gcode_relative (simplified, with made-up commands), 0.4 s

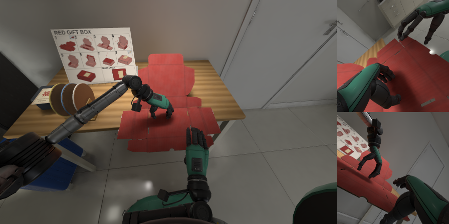R 349 -127 794, 75 -16 -64, 63 -11 77, 96, tips 15 -12 123, 21 104 125, 4 106 126, -12 106 122, -28 103 103. L 501 -27 790, 0 2 -100, 1 100 2, 47, tips 14 -16 124, 21 -78 125, 4 -78 125, -12 -79 122, -28 -81 109. Base. Camera 157 -10 1246, 63 -9 -77, -12 -99 2

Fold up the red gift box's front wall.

T1 G91 G1 X30.7 Y-1.3 Z15.2 A0.0 B-0.8 C0.0 S96.0
T2 G91 G1 X-0.4 Y-0.1 Z-16.3 A0.0 B0.0 C0.0 S46.9
